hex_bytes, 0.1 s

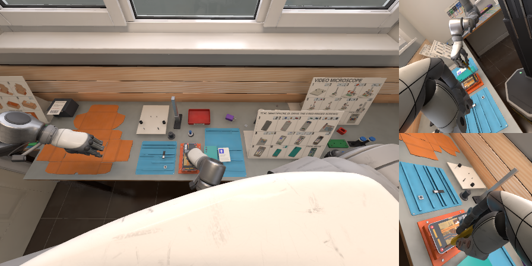R -25 706 234, 1 100 7, -57 -5 82, 4, tips 17 38 134, 26 59 135, 8 58 135, -11 38 70. L -406 556 219, 17 98 0, -98 17 0, 0, tips 23 -48 87, 19 -52 135, 6 -47 80, -11 -44 71. Base. Head -18 60. Camera 828, 0 87 50, 100 0 0

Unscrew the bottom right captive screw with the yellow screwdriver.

7FD7FD81E800800800FFF800800800800800800800800800800800800800800800800800800FFF800800800800800800800800800800800800800800800800800
